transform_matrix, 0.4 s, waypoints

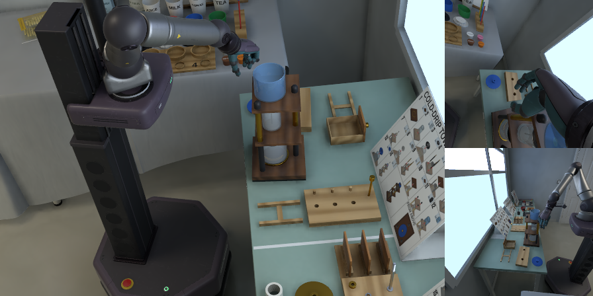R 368 160 292, 0 -1 -100, 44 90 -1, 31, tips 15 25 124, 23 70 125, 6 71 125, -10 40 66, -21 39 59. Base. Camera 725 -1293 1490, -21 66 -72, 97 20 -10
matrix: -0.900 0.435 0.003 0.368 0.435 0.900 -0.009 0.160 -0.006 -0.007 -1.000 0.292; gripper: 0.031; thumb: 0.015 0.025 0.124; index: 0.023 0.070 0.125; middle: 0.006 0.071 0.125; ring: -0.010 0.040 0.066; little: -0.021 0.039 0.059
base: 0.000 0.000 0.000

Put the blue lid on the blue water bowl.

matrix: -0.768 0.641 0.003 0.379 0.641 0.768 -0.006 0.242 -0.006 -0.003 -1.000 0.164; gripper: 0.032; thumb: 0.015 0.023 0.125; index: 0.024 0.070 0.126; middle: 0.006 0.069 0.125; little: -0.021 0.040 0.059
